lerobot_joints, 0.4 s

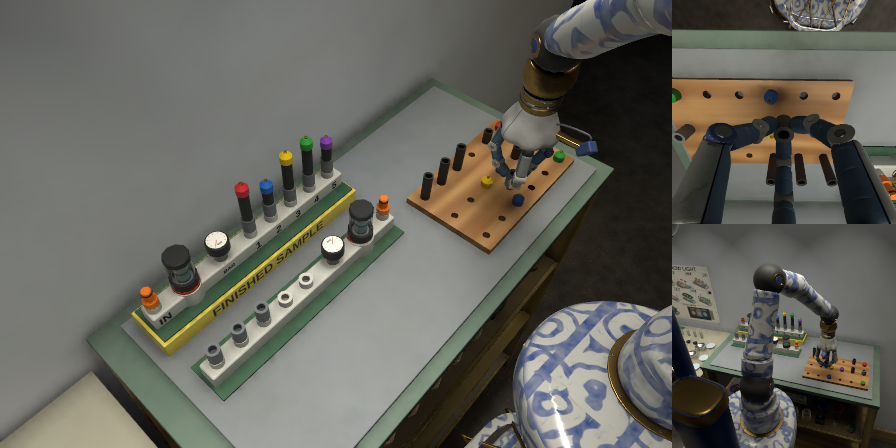R joints -8 19 -33 119 14 45 -100, 420 -137 99, 1 -1 -100, 40 92 0, 15, tips 0 -16 146, 13 8 146, -14 8 146. Torso joints 525. Base. Camera 123 523 770, 48 -42 -77, -66 -75 -1
{"j1.pos": -7.5, "j2.pos": 19.3, "j3.pos": -32.6, "j4.pos": 119.3, "j5.pos": 14.4, "j6.pos": 44.6, "j7.pos": -100.1, "grip.pos": 11, "thumb_x.pos": 0.0, "thumb_y.pos": -15.8, "thumb_z.pos": 145.5, "index_x.pos": 13.1, "index_y.pos": 7.7, "index_z.pos": 145.9, "middle_x.pos": -14.2, "middle_y.pos": 7.8, "middle_z.pos": 145.7, "t1.pos": 525.5, "forward.pos": 0.0, "left.pos": 0.0, "turn_left.pos": 0.0}

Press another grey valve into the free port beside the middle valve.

{"j1.pos": -21.3, "j2.pos": 16.2, "j3.pos": -30.1, "j4.pos": 121.3, "j5.pos": 11.7, "j6.pos": 44.6, "j7.pos": -83.1, "grip.pos": 0, "thumb_x.pos": 0.0, "thumb_y.pos": -6.2, "thumb_z.pos": 141.0, "index_x.pos": -1.9, "index_y.pos": -0.5, "index_z.pos": 137.9, "middle_x.pos": 1.2, "middle_y.pos": 0.8, "middle_z.pos": 137.7, "t1.pos": 525.5, "forward.pos": 0.0, "left.pos": 0.0, "turn_left.pos": 0.0}
